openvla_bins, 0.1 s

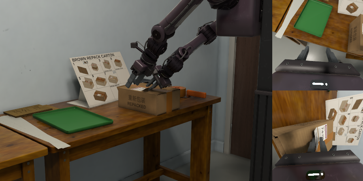R 70 -20 1945, -57 52 64, -48 -84 26, 13. L -14 -31 1608, -47 74 48, 55 -18 81, 60. Base. Camera 520, 0 -98 -21

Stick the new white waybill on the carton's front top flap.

128 128 128 128 128 128 30 128 128 128 128 128 128 139 128 128 128
